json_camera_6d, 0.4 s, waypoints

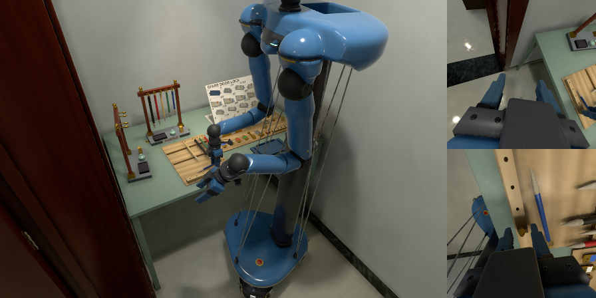R -45 85 1508, 1 79 62, -49 -53 69, 36. L -93 173 1065, -65 54 53, 0 -70 72, 62. Base. Camera 1851, -1 -79 -61
{"right": {"position": [-0.045, 0.085, 1.508], "rotation": [-0.874, 0.305, -0.378, -0.486, -0.534, 0.692], "gripper": 0.036}, "left": {"position": [-0.093, 0.173, 1.065], "rotation": [-0.757, -0.470, -0.454, 0.001, -0.696, 0.718], "gripper": 0.062}, "base": [0.000, 0.000, 0.000]}

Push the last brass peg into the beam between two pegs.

{"right": {"position": [-0.045, 0.090, 1.512], "rotation": [-0.874, 0.303, -0.380, -0.486, -0.534, 0.692], "gripper": 0.036}, "left": {"position": [-0.093, 0.173, 1.065], "rotation": [-0.757, -0.470, -0.454, 0.001, -0.696, 0.718], "gripper": 0.061}, "base": [0.000, 0.000, 0.000]}
